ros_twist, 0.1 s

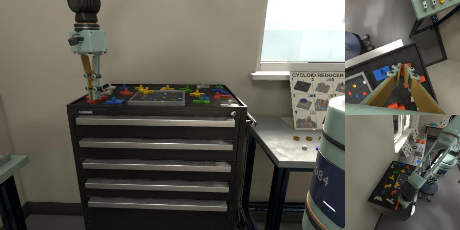R 814 -435 37, 0 0 -100, 87 -49 0, 11. Base. Camera 454 425 232, 5 -95 -31, -100 -5 0

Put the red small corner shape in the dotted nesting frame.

twist: {linear: {x: -0.005, y: 0.000, z: 0.105}, angular: {x: 0.00, y: 0.00, z: -0.04}}
gripper: {position: 0.000}
cmd_vel: {linear: {x: 0.000, y: 0.000}, angular: {z: 0.00}}
